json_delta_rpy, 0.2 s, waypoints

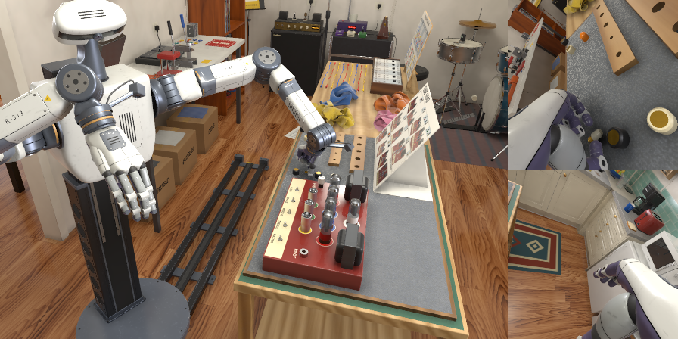R 524 -167 336, 0 0 -100, 100 0 0, 96, tips 15 -12 123, 21 106 124, 4 106 125, -13 107 122, -28 104 102. L 384 581 20, -12 -11 -99, 69 -73 0, 12, tips 17 -28 106, 18 -66 108, 6 -43 74, -10 -40 66, -21 -39 60. Base. Camera 1146 -461 788, -61 61 -51, 70 71 2

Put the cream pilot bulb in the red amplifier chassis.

{"right": {"position": {"x": -0.1, "y": 0.0, "z": 0.1}}, "left": {"position": {"x": 0.0, "y": 0.0, "z": -6.0}, "thumb": {"thumb_x": 0.6, "thumb_y": 0.3, "thumb_z": -0.1}, "index": {"index_x": 0.0, "index_y": -0.1, "index_z": 0.0}, "middle": {"middle_x": 0.0, "middle_y": -0.1, "middle_z": -0.7}, "ring": {"ring_x": -0.1, "ring_y": 0.0, "ring_z": 0.8}, "little": {"little_x": 0.3, "little_y": -0.1, "little_z": 0.0}}, "base": {"forward": -0.1, "left": 0.2, "turn_left": 0.0}}
